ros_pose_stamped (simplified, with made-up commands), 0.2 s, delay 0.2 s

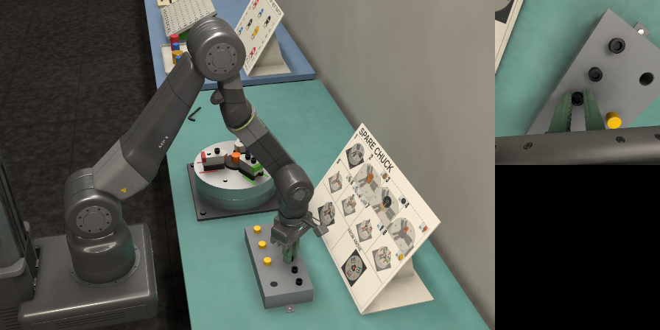R 511 -34 59, 0 0 -100, -80 -61 0, 15. Base. Camera 195 -969 1051, 17 79 -59, 98 -22 0
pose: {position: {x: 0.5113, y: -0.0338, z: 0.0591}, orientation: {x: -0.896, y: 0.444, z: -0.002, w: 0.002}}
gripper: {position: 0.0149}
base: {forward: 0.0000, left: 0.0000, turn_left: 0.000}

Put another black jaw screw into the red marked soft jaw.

pose: {position: {x: 0.5110, y: -0.0325, z: 0.0877}, orientation: {x: -0.897, y: 0.442, z: -0.002, w: 0.002}}
gripper: {position: 0.0000}
base: {forward: -0.0001, left: -0.0001, turn_left: 0.000}
